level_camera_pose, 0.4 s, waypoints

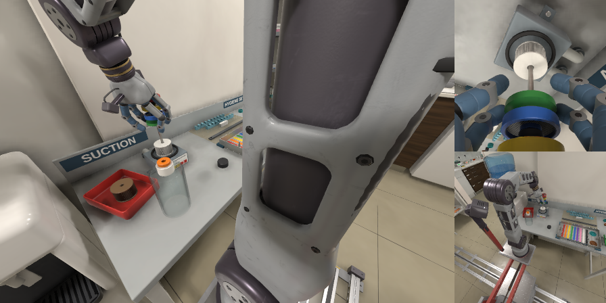R -223 190 425, 6 93 36, -99 1 15, 42, tips 18 -29 147, 18 29 147, -18 33 147, -18 -33 147. Base. Camera 358, 0 57 82, 100 0 0
R444548356506593536401501515042t500500500i500500500m500500500r500500500 B500500500

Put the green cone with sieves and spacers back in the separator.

R444550356506593536401501515042i500501500m500460484r500541484
